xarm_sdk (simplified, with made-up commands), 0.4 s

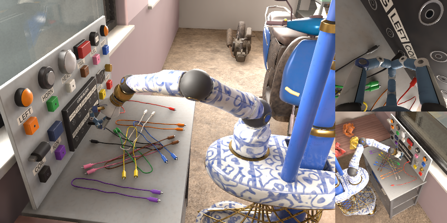R 692 -3 69, 63 0 -78, 38 -88 30, 0, tips 0 -7 133, 6 4 130, -7 6 133. Base. Camera 264 972 742, 11 -85 -51, -99 -13 1
arm.set_servo_cartesian([692.1, -3.3, 69.4, 158.9, -33.6, 35.3])
arm.set_gripper_position(1)
arm.move_thumb(0.0, -6.9, 132.9)
arm.move_index(6.4, 4.4, 129.8)
arm.move_middle(-7.2, 6.4, 133.2)
base.move(0.0, 0.0, 0.0)

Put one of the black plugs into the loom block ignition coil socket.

arm.set_servo_cartesian([704.4, -2.8, 69.4, 158.2, -34.0, 35.6])
arm.set_gripper_position(0)
arm.move_thumb(0.0, 6.1, 122.9)
arm.move_index(-4.5, -2.7, 120.8)
arm.move_middle(8.9, -4.7, 118.2)
base.move(-0.2, 0.0, 0.0)
